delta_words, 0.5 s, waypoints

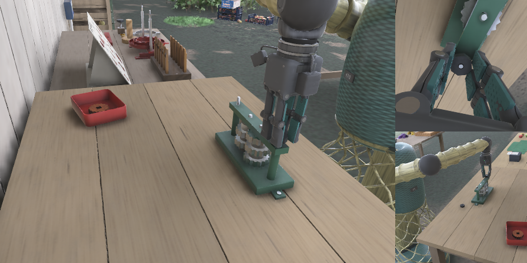R 170 285 502, 0 100 0, 89 0 46, 27. Base. Camera 418, 2 50 86, 100 -4 0

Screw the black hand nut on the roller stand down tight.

R up 1 near 1 cw 60 close 27 B500500500
